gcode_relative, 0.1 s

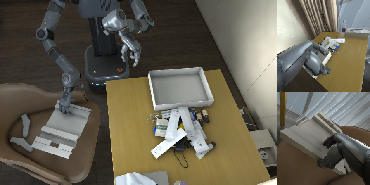R 694 -260 568, 5 -3 -100, 91 -42 6, 49, tips 17 12 123, 26 77 125, 6 77 124, -15 77 121. L 708 137 994, 31 -12 -94, -61 -79 -10, 29, tips 17 -15 123, 26 -77 124, 6 -44 75, -13 -40 66. Camera 1429 34 1820, -54 12 -84, 15 99 4

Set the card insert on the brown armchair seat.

T1 G91 G1 X0.0 Y0.1 Z-18.4 A0.0 B0.0 C0.0 S33.7
T2 G91 G1 X0.0 Y0.0 Z0.0 A0.0 B0.0 C0.0 S29.4
